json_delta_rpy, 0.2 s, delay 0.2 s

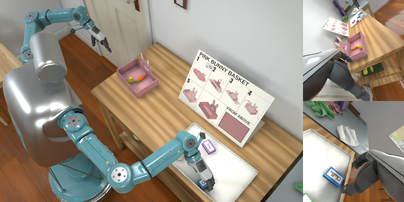R 437 -685 91, 0 -2 -100, -7 -100 2, 68, tips 15 5 125, 21 88 125, 4 88 126. L 482 233 132, -1 1 -100, -42 91 1, 72, tips 15 12 123, 16 -106 123, 7 -44 75. Base. Camera 109 -930 1268, 27 49 -83, 80 -59 -8

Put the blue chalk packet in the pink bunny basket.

{"right": {"position": {"x": 4.2, "y": -0.3, "z": -21.3}, "grip": 0.60, "index": {"index_x": 0.0, "index_y": -1.4, "index_z": 0.0}, "middle": {"middle_x": 0.0, "middle_y": -1.9, "middle_z": 0.0}}, "left": {"grip": 0.74}}
